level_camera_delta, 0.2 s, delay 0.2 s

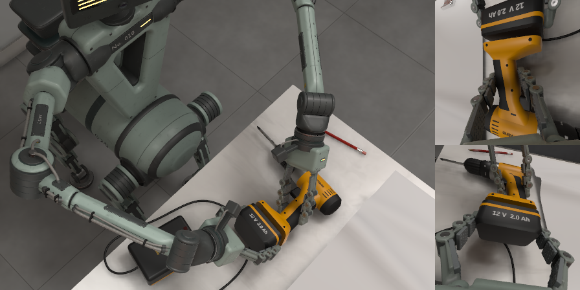R 99 1273 508, 62 66 43, 59 -3 -80, 99. L 177 1283 557, -14 76 -64, -76 33 56, 42. Camera 1335, 1 87 49, 100 -1 0

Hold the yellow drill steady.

R509501506500499499488 L499499500500500500491
